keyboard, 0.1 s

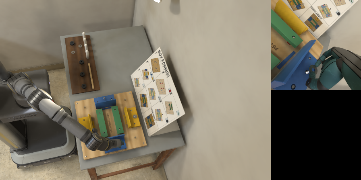R 16 1320 367, 0 100 0, 98 0 20, 9, tips 15 23 91, 15 53 92, 6 37 54. Base. Camera 1375, 8 88 47, 100 -9 0

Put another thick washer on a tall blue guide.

> d1 f2 x9
